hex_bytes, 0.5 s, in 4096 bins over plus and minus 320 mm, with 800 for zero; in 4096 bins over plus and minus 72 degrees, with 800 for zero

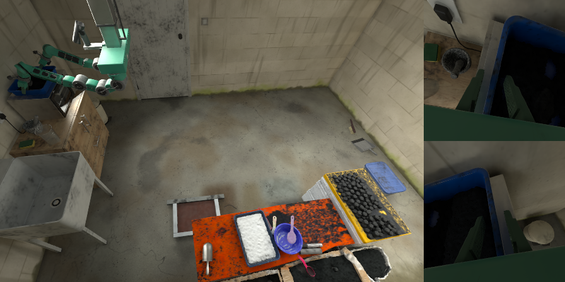R -1553 1105 1648, -70 70 -14, -17 2 98, 39. L -1487 1098 1301, -50 87 -7, -18 -2 98, 41. Base. Camera 2209, 4 79 61, 100 -6 0

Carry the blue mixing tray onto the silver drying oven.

80C8017BB7F87F87F89777F67FC7BE8117FD80A98A800800800
